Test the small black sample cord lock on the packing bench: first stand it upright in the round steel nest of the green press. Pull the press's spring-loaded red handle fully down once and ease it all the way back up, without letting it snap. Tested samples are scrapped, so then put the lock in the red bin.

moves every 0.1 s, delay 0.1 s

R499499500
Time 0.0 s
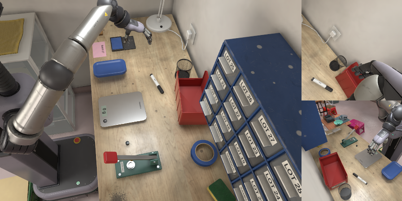C557 R492654423500600500598500520081t513490603i518589604m503590605r489590602e438623349

Rm500499500
Ri498500500m500484499r500491501
Ri496500500m500463488r500464495
Ri496500500m501453468r502446473
Ri497500500m502464463r502456456
Rm501484473r502480460
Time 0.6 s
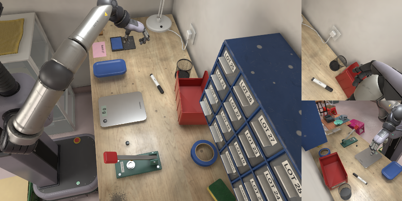C557 R492654423500600500598500520065t513490603i514589604m504545585r490543588e438623349

Rm501496488
Rm500499494
Rm500500496r500500498
Rm500500497r500500499
Re494497502
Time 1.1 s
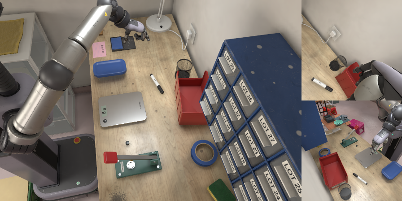C557 R492654423500600500598500520061t513489603i513589604m505537563r491534556e438623349

Rt500501500e491495503
R501502498503500500500t500509501i500492501
R502507494507499501500t500512501i500489501
R505513487512498502500t500515501i500487501e503487469
R508519481517497502500t500513500i500487500
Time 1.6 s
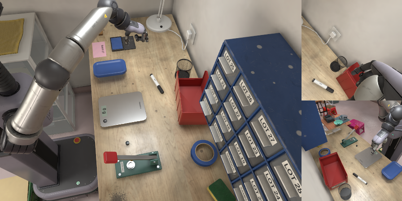C557 R492656422499600505598500521047t513499604i513579605m505537562r491534556e436621348

R509523478520497503500t500505500i500497500
R509526476523497504500t500510500i500489500m500500499r500500499
R509527475524498504500t500504500i500496500m501500500
R509527475524498504500i500495500m500499500
R508528474524499505500t500506499i500493499m500499500
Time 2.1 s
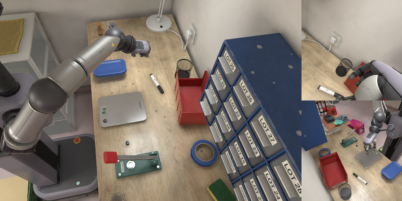C557 R497666413495594535597497524028t513512605i513567605m505537562r491534555e440617328

R508529473524500505500t501518497i502481496m500500498r500500498
R507531472524503505500t500505500i500495500m500501500r501500500
R506532472523504504500t499495501i499507501r500500501
R502534471522507505500t499490501m500500501
R502531469521509504500
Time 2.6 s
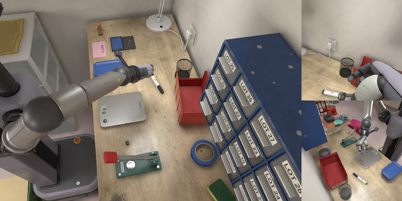C557 R500679402491575565598495520020t512517604i513562605m505537562r492534555e440617315

R502527466520514502500
R502524464518517500500
R500523465514520499500
R497522468510522499500
R494519472506524499500
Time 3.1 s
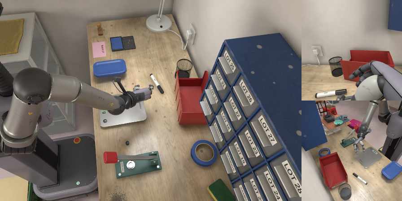C557 R500690388505555583600495497026t512513604i513566605m505537562r491534555e431612332

R492516474504525499500e491501522
R491514476502525499500e492500514
R490514477500525500500e495500508
R489514478499524500500e495500508
R488513479499524501500e496501508
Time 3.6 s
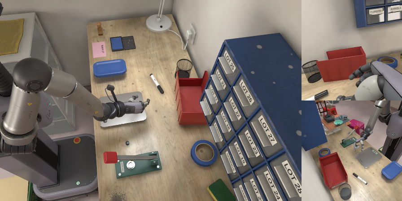C557 R498697377536551578592495461026t512513604i513566605m505537562r491534555e428612341

R487512480498525501500e497501506
R487511481498525502500e500501504
R486511481498525502500e504502501
R487512482498524503500e508504498
R487512482497524503500e513505494
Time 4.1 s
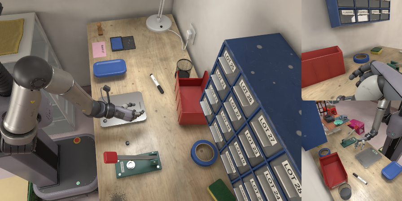C557 R493702368560554559573495432026t512513604i513566605m505537562r491534555e427613343

R487511483497524504500e518507491
R486510483498525504500e517507493
R486511483498525505500
R486511484498524505500
R486510485499524505500
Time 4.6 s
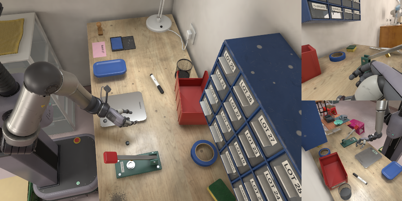C557 R488707360573560533544496411026t512513604i513566605m505537562r491534555e433616341

R486510485499524506500
R486509485500524506500
R487510485500524506500
R487509485500524506500
R487509486501524506500
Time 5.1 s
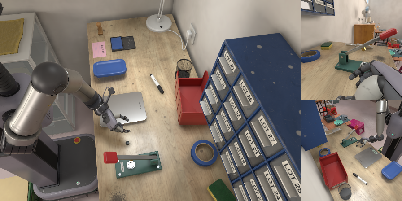C557 R482712352575566507511498401026t512513604i513566605m505537562r491534555e436619343

R486509486501523506500
R487509486502522506500
R488508487502521506500
R491507489502518505500
R493505492501513503500
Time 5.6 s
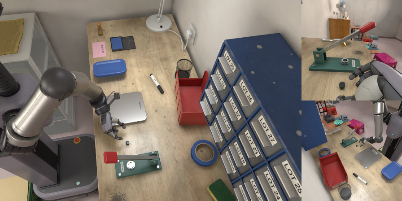C557 R476716346567573485478499402026t512513604i513566605m505537562r491534555e441622342

R495503495501508502500
hold
hold
hold
R501500500t500501500i500499500
R505505496t500503500i500497500
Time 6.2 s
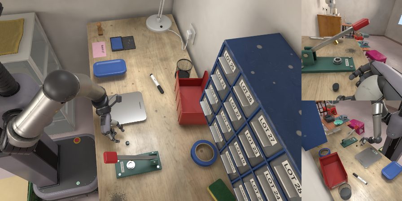C557 R475717344563574479469500405026t512513604i513566605m505537562r491534555e443623340

R509511492t501514498i501487498m500500499r500500498
R513515489500501499500t500502500i500497500m500500501r501500500
R515517490t501514497i501487497m500500499r500500499
R514516492t500497501i500503501m500500501r500500501
R511513494
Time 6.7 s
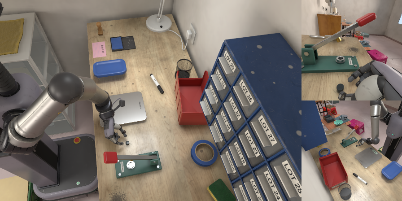C557 R479721341564574479468500405014t513521603i513558605m505536562r492534555e446626340

R507508497
hold
R500501500t500498500
Rt500499500
hold
hold
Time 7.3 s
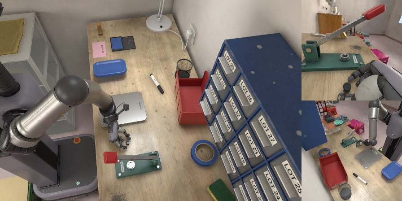C557 R482725339564574479468500405019t513518604i513561605m505536563r492534555e448629341

hold
hold
R499499501
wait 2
R499499501t500505500i499495500
R499498501500500501500
Rt500505500i500494500
Rt500504500i501494500
Rt500504500i501494500
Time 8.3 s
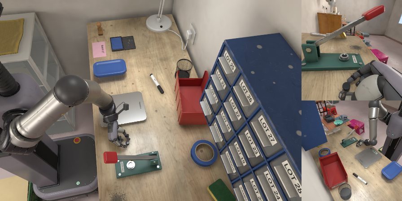C557 R481725339563575479468500405011t513523604i513555606m505536563r492534555e448629341

Rt500504500i501494500
Rt500504500i500494500
Rt500503499i500496498m500500499
Rt501507498i501492497m500500497r500500498
R499498500i501493497
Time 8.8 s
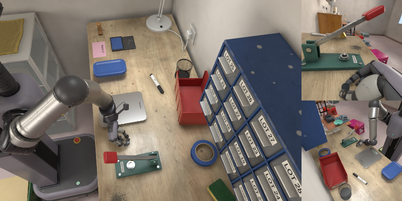C557 R481725339563575479468500405006t513525605i513550606m505537562r492534555e448629340

R500487498t500509498i501492498m500500497r500500497
R500475493500502500500m500500497
R503471477500508500500r500500498
R505475459500514500500
R508483447499518500500t501507498m500500497r500500498
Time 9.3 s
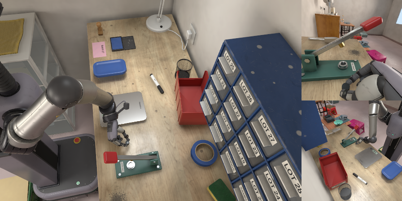C557 R482718335562575476464500407005t512526604i513550606m506537558r492534552e446624336

R509490446499518500500
R511500457499514500500
R512506470m500501498r500501498
R509507484500504500500
hold
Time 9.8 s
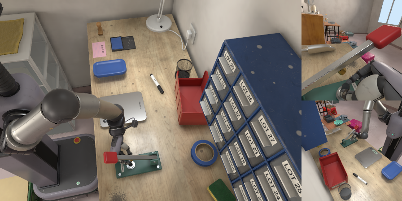C557 R486716315556575463446499416006t512525604i513550606m506537554r492534549e446623324

hold
hold
hold
R498500500
R497502500
R497503500
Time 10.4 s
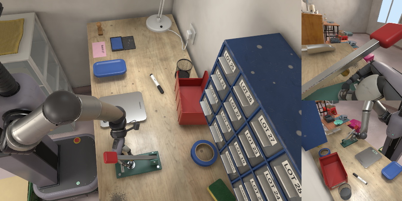C557 R487717314555575463445500417006t512525604i513550606m506538554r492535549e447624323

R498504500
R499504500
R499505501
R499505501
R499505501
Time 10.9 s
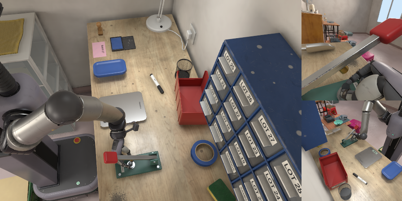C557 R486719314555575463445499417006t512525604i513550606m506538554r492535549e448625324

R500504501
R500504500
R500499500
hold
hold
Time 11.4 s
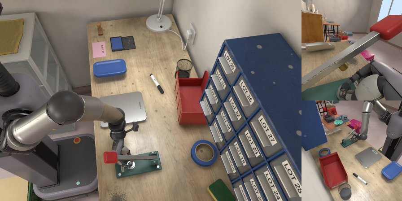C557 R486720314555575463445500417006t513525604i513549606m506538554r492535549e449626324

hold
hold
hold
R500500501
R500500502
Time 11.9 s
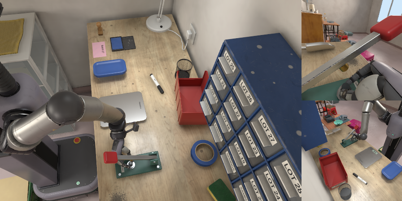C557 R486720314555575463445500417006t513525604i513549606m506538554r492535549e449625324

hold
hold
R500499501
hold
hold
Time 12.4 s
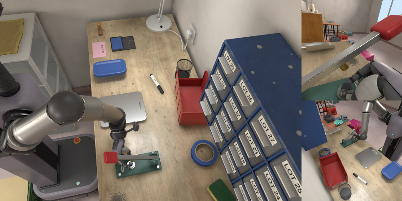C557 R486720315555575463445500417006t513525604i513549606m506538554r492535549e449626324

hold
hold
Rt501504499i501496499
Rt501500500i500499500
Rt500498500i500501500
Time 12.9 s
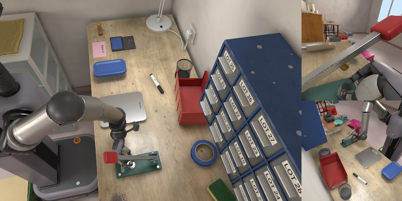C557 R486720315555575463445500417007t513525604i513550606m506538554r492535549e449626324

Rt500497500i500503500
Rt500496500i500504500
Rt500493500i500509500m500500502r500500502
Rt500497500m500499504r500499504
Rm500500504r500499505
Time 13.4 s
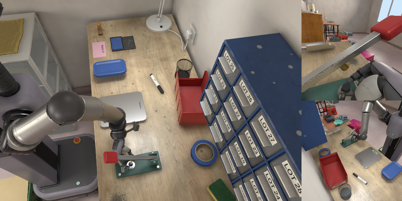C557 R486720315555575463445500417016t513519605i513557606m506538555r492535550e449626324

Rm500499506r500499504
Rr500500503
R498496502
R495491504
R493487509500500499500m500500501
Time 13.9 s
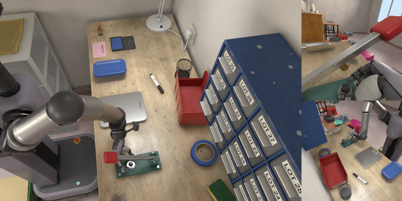C557 R486719315555575463445500417017t513519604i513560606m506536561r492534555e449625324

R493485514
R495488514
hold
R499497504
hold
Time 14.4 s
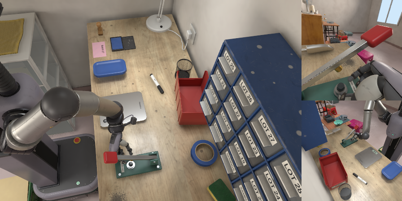C557 R484715319556574463445500417017t513519604i513560606m506536562r492534555e446623325

hold
R499494503502498505500
R500488506505496510500
R501482509508494516500
R501479509509493519500
R501477509509493521500
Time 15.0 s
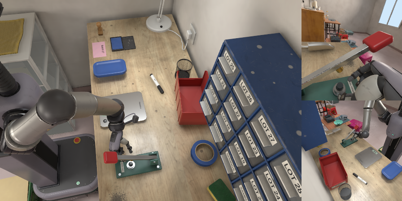C557 R484712321550581469448499415017t513519604i513560606m506536562r492534555e444621321

R500476508509493521500
R500475507508493521500
R499475506507492522500
R498474503506492522500
R497473500506492522500
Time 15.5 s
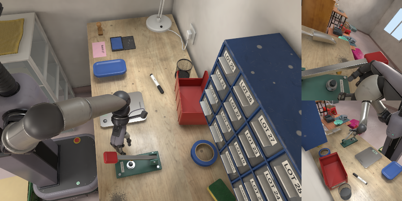C557 R484702324524596484458496409017t513519604i513560606m506536562r492534555e441619310

R494469494506492522500
R491466489505492522500
R488464483504492522500
R487466480503492520500
R486480483502494515500
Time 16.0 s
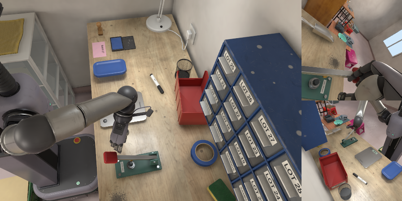C557 R480689322493600494471492405017t513519604i513560606m506536562r492534555e438619302

R485495487501496510500
R486507493
R488510497500499501500
R492507499500500499500
Ri499500499
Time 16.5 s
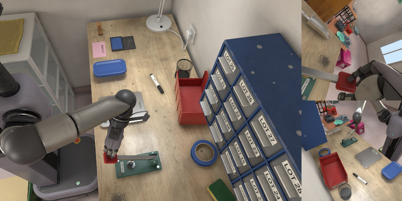C557 R474686316479598495478491403017t513519604i513560606m506536562r492534555e435619296

hold
R498501501
hold
hold
R493511500501500496500
R486521499502500493500i499501501
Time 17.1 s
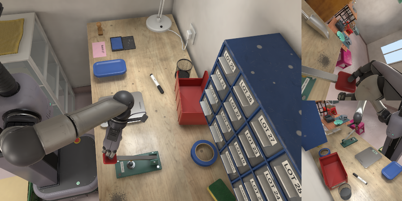C557 R473687316480598495478491403017t513519604i513559605m506536562r492534555e434619295

R481532497503500490500i499501501
R481537497503500489500
R483537497503500489500
R486534498503501490500
R490530499502501492500
